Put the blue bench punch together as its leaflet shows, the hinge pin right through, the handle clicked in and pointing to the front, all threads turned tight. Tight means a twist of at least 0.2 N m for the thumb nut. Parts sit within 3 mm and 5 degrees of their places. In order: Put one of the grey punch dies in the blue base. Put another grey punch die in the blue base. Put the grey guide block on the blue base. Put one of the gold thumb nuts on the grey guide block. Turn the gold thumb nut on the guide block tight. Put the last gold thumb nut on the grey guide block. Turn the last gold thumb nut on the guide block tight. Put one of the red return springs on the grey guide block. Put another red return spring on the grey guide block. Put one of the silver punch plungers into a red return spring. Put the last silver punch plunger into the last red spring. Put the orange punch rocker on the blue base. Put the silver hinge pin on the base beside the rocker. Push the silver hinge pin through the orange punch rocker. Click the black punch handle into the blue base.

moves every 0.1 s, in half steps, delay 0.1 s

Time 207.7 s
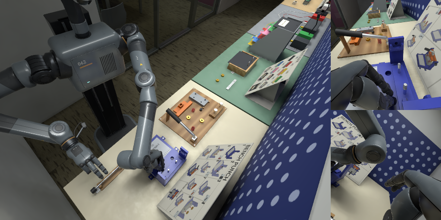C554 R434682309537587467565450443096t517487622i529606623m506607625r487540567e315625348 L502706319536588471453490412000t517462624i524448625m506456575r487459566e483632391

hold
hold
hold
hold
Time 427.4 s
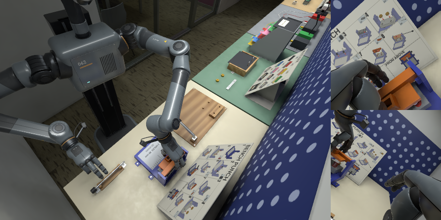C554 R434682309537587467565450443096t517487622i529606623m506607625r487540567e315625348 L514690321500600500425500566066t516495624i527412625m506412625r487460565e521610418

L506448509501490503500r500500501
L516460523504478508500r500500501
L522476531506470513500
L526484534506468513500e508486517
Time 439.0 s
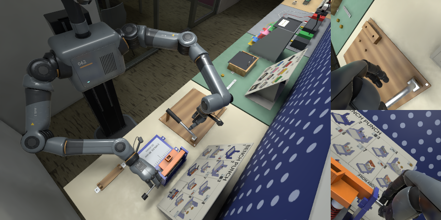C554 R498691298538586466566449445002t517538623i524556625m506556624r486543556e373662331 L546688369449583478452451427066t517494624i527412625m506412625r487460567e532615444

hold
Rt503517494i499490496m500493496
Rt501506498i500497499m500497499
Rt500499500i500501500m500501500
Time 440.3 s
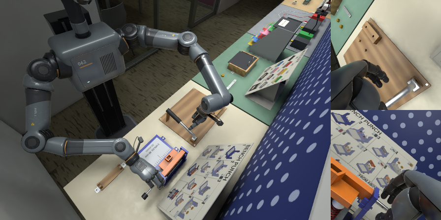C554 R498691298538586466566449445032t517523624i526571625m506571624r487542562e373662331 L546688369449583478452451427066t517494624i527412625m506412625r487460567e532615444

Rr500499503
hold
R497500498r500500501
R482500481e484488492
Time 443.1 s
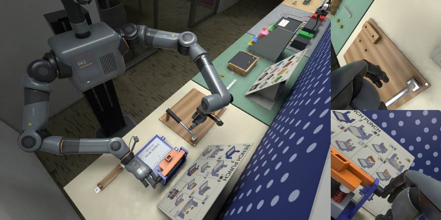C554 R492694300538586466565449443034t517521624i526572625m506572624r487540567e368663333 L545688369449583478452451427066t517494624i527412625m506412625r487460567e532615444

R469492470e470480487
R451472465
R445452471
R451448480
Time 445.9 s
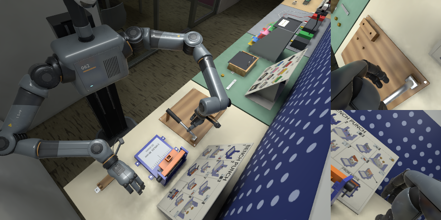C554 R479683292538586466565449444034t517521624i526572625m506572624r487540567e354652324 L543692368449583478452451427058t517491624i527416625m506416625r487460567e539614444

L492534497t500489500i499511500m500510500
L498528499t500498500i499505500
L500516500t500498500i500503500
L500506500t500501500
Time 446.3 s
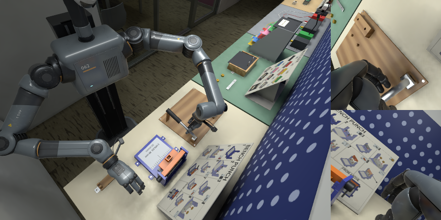C554 R479683292538586466565449444034t517521624i526572625m506572624r487540567e353652324 L542699368449583478452451427036t517481624i526428625m506428625r487460567e539618442

Lt501494499i500504499m500503499r500500499
Lt500498500i500501500m500501500r500500501
Lt500495499i500503499m500502499r500499500
Lt500499500i500501500m500501500r500500501
Lt500496500i500504500m500504500
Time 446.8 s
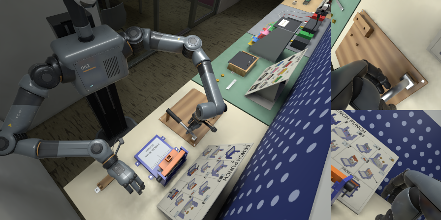C554 R479683292538586466565449444034t517521624i526572625m506572624r487540567e354652324 L542700368449583478452451427030t517477623i526431624m506430624r487459567e539618442

hold
Lt500497500i500504500m500504500
Lt500497500i500504500m500504500
Lt500497500i500504500m500504500
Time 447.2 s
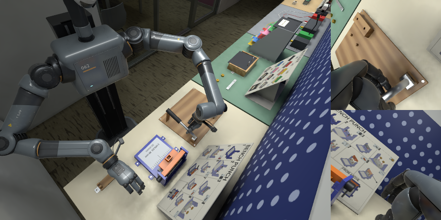C554 R479683292538586466565449444034t517521624i526572625m506572624r487540567e354652324 L542700368449583478452451427022t517473623i525435624m506434624r487460567e539618442

Lt500497500i500504500m500504500
Lt500497500i500504500m500505500
Lt500497500i500505500m500505500
Lt500496500i500499500m500500501
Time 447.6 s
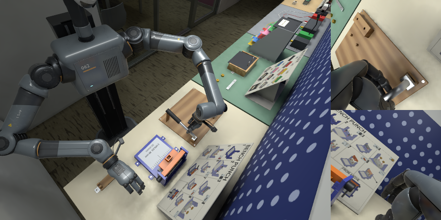C554 R479683292538586466565449444034t517521624i526572625m506572624r487540567e354652324 L542700368449583478452451427015t517470623i525439625m506439625r487460567e539618442

Lt500495499i500503499m500503499r500500499
Lt502483495i499508497m500508496r500500497
Lt503474489i499515494m500514492
L500496500t503471488i499516494m500515492r500500497
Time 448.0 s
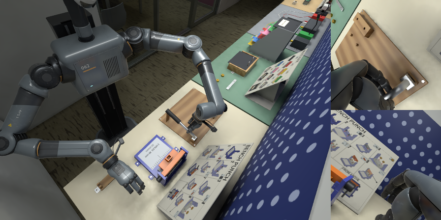C554 R479683292538586466565449444034t517521624i526572625m506572624r487540567e354652324 L542700368449583478452451427011t517468623i525440624m506440625r487460565e539618442

L499482502t504471488i499517494m500516493r500500497
L500464500m500516493r500500497
L499448497r500500497
L494436494r500500497
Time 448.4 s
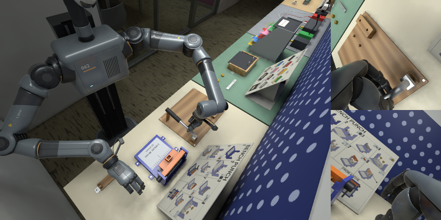C554 R479683292538586466565449444034t517521624i526572625m506572624r487540567e354652324 L542695368449583478452451427010t516467623i525441625m506441625r487460562e539616443

L482426483502500501500
L467422471t505471487i499515494m500516491r500499497
L451428454502500504500
L441442444501500506500
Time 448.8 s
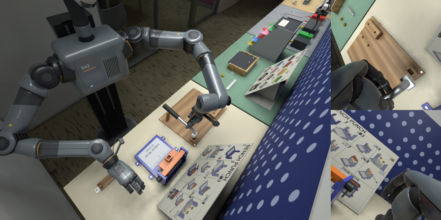C554 R479683292538586466565449444034t517521624i526572625m506572624r487540567e354652324 L537679363449583478452451427010t516467623i525441624m506441625r487459558e539611442

L436456437501500506500r500499499
L431466433501500506500
L429476434501500506500
L427482433501500506500e472496429
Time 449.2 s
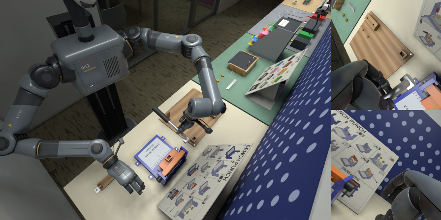C554 R479683292538586466565449444034t517521624i526572625m506572624r487540567e354652324 L523670349446581479454450426010t516467623i525441624m506441625r487458557e536610430

L430492432502500504500
L433498434502500504500
L443508448
L461514465499500504500
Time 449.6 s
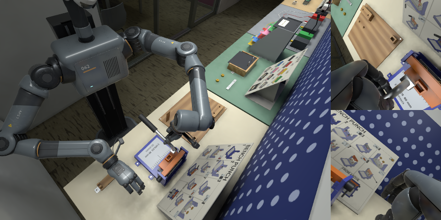C554 R478683292538586466565449444034t517521624i526572625m506572624r487540567e353653324 L508669335444580480456451425010t516467623i525441624m506441625r487458557e529610414

L482508483
L495502497
hold
hold
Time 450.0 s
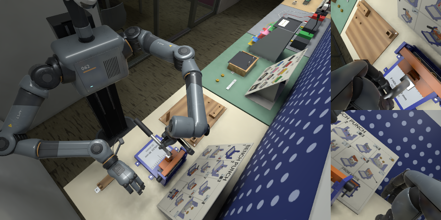C554 R479683292538586466565449444034t517521624i526572625m506572624r487540567e353653324 L504671331442579480456450426010t516467623i525441624m506441625r487458557e526612409

L502502504499500502500
L504506505497500501500
L502508504497500501500
L501510503
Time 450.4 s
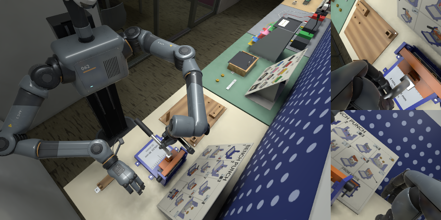C554 R479683292538586466565449444034t517521624i526572625m506572624r487540567e353653324 L504672332442579479456448426010t516467623i525441624m506441625r487458557e527612410

L499510502
L500510500
L500508500
L500508500
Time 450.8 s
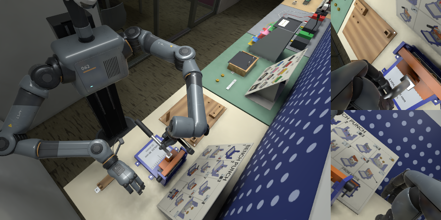C554 R479683292538586466565449444034t517521624i526572625m506572624r487540567e353653324 L504674332442579479456448426010t516467623i525441624m506441625r487458557e527613411

L500504500
hold
hold
L500504500
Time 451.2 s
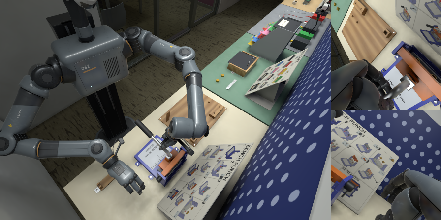C554 R479683292538586466565449444034t517521624i526572625m506572624r487540567e353653324 L504675332442579479456448426010t516467623i525441624m506441625r487458557e527614411

L500508500
L502510501
L502508501
hold
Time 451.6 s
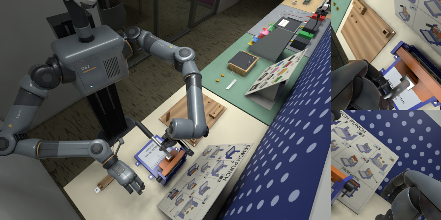C554 R479683292538586466565449444034t517521624i526572625m506572624r487540567e353653324 L505676332442579479456448426010t516467623i525441624m506441625r487458557e527614410

hold
hold
L500500500t503485495i499508497m500509496
Lt501500500i500501500m500501500
Lt500501500i500499500m500499500
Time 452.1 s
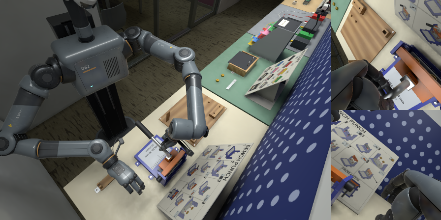C554 R479683292538586466565449444034t517521624i526572625m506572624r487540567e353653324 L504677332442579479456448426011t516468623i525441625m506441625r487458557e527615410

Lt500501500i500498500m500498500
Lt500501500i500498500m500498500
Lt500502500i500497500m500497500
Lt500507500i501492500m500492499r500501504
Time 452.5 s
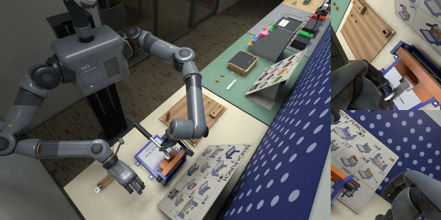C554 R479683292538586466565449444034t517521624i526572625m506572624r487540567e353653324 L505677332442579479457448426015t516470623i525439625m506438625r487458557e527615410

Lt500505500r500501505
Lr500501505
Lm500499500r500501505
L503498499502500494500r500501505
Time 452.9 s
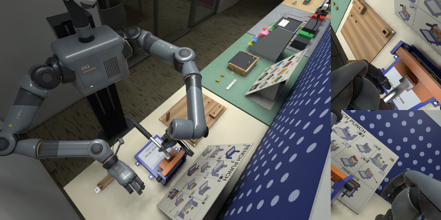C554 R479683292538586466565449444034t517521624i526572625m506572624r487540567e353653324 L505677332442579479457448426028t516475623i525431625m506431624r487459562e527615410

L506492494503502481500
L507488490505502470500
L504486486506502466500t501500500
L505490489506502466500
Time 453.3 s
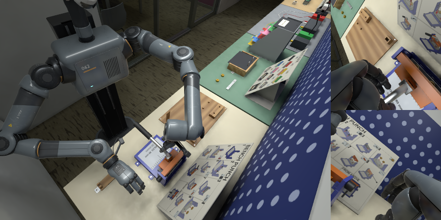C554 R479683292538586466565449444034t517521624i526572625m506572624r487540567e353653324 L506676331455587482448458425028t516475623i526431625m506431624r487460566e525612407

L505492489508502467500
L505494489508502467500
L503498488506502466500
L502502487506502466500
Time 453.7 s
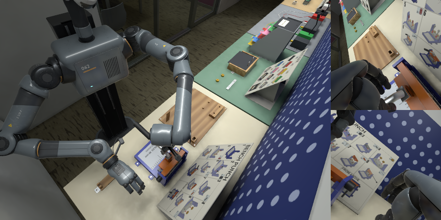C554 R479683292538586466565449444034t517521624i526572625m506572624r487540567e353653324 L508674328478597487439476425028t517475623i526431625m506431624r487460566e518607401

L502506487508502467500
L503512488506502468500
L502520489504502472500
L500524493503502481500
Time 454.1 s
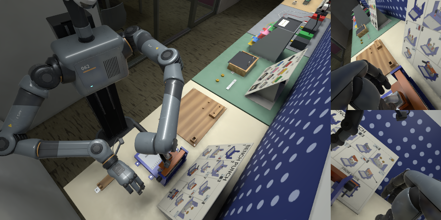C554 R478683292538586466565449444034t517521624i526572625m506572624r487540567e353653324 L510677326501600492434495425028t517475623i526431625m506431624r487460566e510606394

L499524497
L500520500499500497500
hold
hold
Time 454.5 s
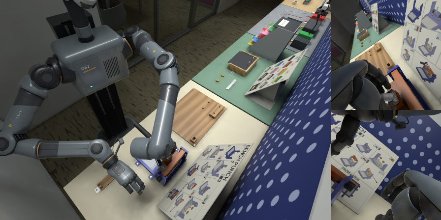C554 R479683292538586466565449444034t517521624i526572625m506572624r487540567e353653324 L510681325508599493433500425028t517475623i526431625m506431624r487460566e506608391

hold
Lt500498500i500503500m500503500
Lt500496500i499505500m500505500
Li499505500m500505500
Lt500496500i499506500m500505500
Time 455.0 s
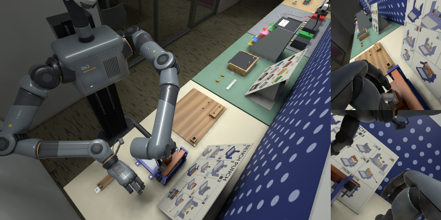C554 R479683292538586466565449444034t517521624i526572625m506572624r487540567e353653324 L510681325508599493433500425024t517474623i525433625m506434625r487460566e506608391

Li499506500m500499500
Lt500497501i499506500m500499500
Lt500497500i499507499
Lt500496500i500502499
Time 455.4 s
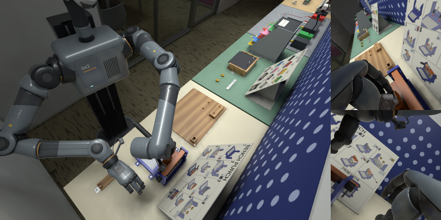C554 R479683292538586466565449444034t517521624i526572625m506572624r487540567e353653324 L510681325508599493434500425017t517470623i525439625m506434625r487460566e507608391

hold
Lt501488496i499509497m500506497r500500499
Lt502477491i499515495m500512495r500500497
Lt504469486i498520492m500516493
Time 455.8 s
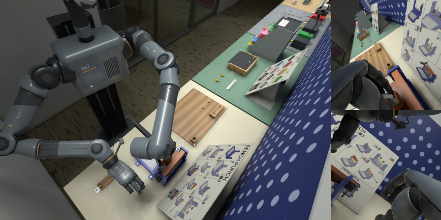C554 R479683292538586466565449444034t517521624i526572625m506572624r487540567e353653324 L510681325508599493434500425015t517468624i525439625m506434625r487460566e506608391

L500502500502500501500r500500497
L501502498507498504500r500500497
L503504495513494506500r500500497
L506506494514490507500m500511495r500500497
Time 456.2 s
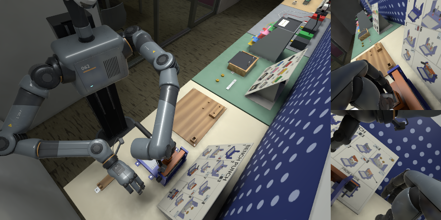C554 R478683292538586466565449444034t517521624i526572625m506572624r487540567e353653324 L510681325506600495434501425009t517465623i525439626m506440623r487460562e506609390

L505506496514492507500
L504506498509496504500t505472487r500499497
L503506499503498502500
hold
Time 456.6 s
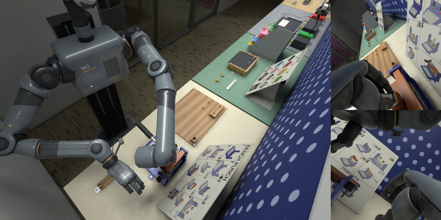C554 R478683292538586466565449444034t517521624i526572625m506572624r487540567e353653324 L511681324502600505438505421009t516465623i525439625m506439624r487460560e499613386

Lm500512494r500499499
hold
L502506501498500496500
L501506503494500494500t506472487r500499499
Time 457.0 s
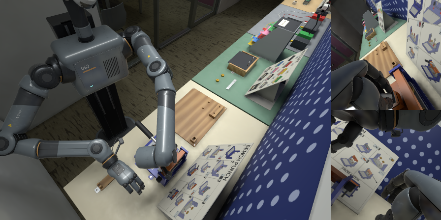C554 R478683292538586466565449444034t517521624i526572625m506572624r487540567e353653324 L511681324502600505439505421009t515465623i525439625m506439624r487458557e499613386

hold
L502506501
hold
hold
L503508499501500498500
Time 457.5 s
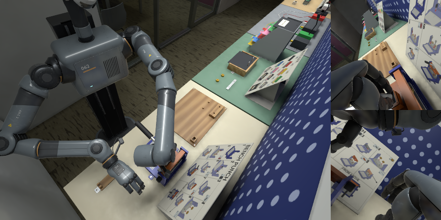C554 R478683292538586466565449444034t517521624i526572625m506572624r487540567e353653324 L510681324504600502439505421009t515465623i525439625m506439624r486457556e501612387

L503512499501498498500
L503516499t507472487
L503520499
L503524499
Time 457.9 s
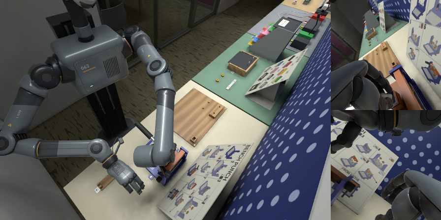C554 R478683292538586466565449444034t517521624i526572625m506572624r487540567e353653324 L510682324505600502440505420009t515465623i525439625m506439624r486457556e500613386

L504526501
L504530501t505472487
L503532499
L503534499
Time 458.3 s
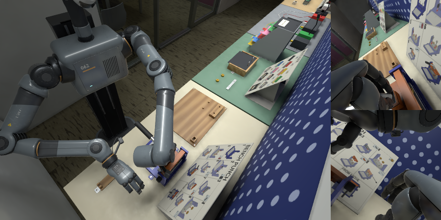C554 R478683293538586466565449444034t517521624i526572625m506572624r487540567e353653324 L510682324506600502440505420010t516465623i525439625m506439623r486457556e500613386

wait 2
L503532499
L503526499
L503518499
L503512499
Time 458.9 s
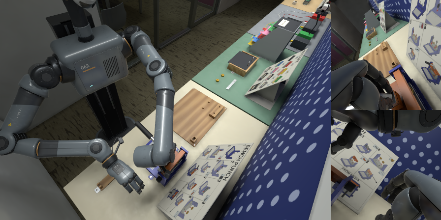C554 R478683292538586466565449444034t517521624i526572625m506572624r487540567e353653324 L511682324506600502441505420010t515465622i525439625m506439623r486457556e499613386

L503504499
L502500501
L502496501
L502492501
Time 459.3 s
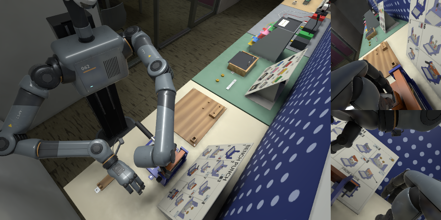C554 R479683292538586466565449444034t517521624i526572625m506572624r487540567e353653324 L511682324505600503440505420010t515465623i525439625m506439623r486457556e500613387

L502490501
hold
hold
hold
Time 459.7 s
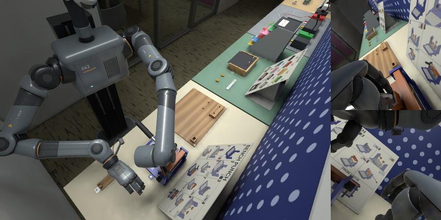C554 R479683292538586466565449444034t517521624i526572625m506572624r487540567e353653324 L511681324505600503440505420010t516465623i525439625m506439623r486457556e500612387

Lt502485495i499510497m500506498
Lt500501500i500500499m500501500
Li500499500m500499500
L499496502500500500500t500503500i501493501m500500498
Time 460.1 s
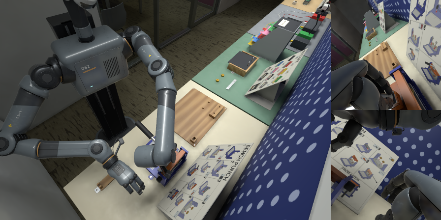C554 R479683292538586466565449444034t517521624i526572625m506572624r487540567e353652324 L511681324505600503440505420009t516465622i524443624m506437625r486457556e500612387

Lt500503500i500495501m500499499
Lt500503500i500496500m500498499
Lt500509501i501491500m500491501r500501504
Lt501509501m500490501r500502506
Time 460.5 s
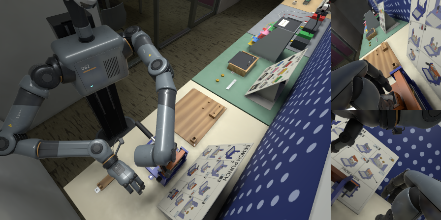C554 R479683292538586466565449444034t517521624i526572625m506572624r487540567e353653324 L511680324505600503440505420017t516469623i525436625m506435623r486457556e500612387

Lm500493501r500503507
Lm500499500r500501506
Lm500502500r500500504
hold
